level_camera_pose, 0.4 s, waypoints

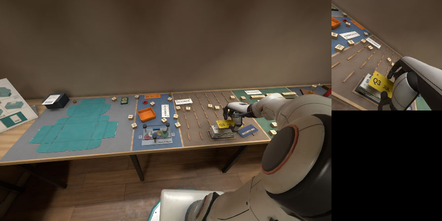R 367 561 469, 0 100 1, -6 -1 100, 30, tips 23 32 158, 23 101 159, 9 64 89, -14 61 79, -31 60 72. Base. Camera 1433, 0 69 72, 100 0 0
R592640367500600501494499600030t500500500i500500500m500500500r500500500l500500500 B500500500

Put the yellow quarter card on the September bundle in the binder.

R589640367500600501494499600015t500508497i501494498l501499501
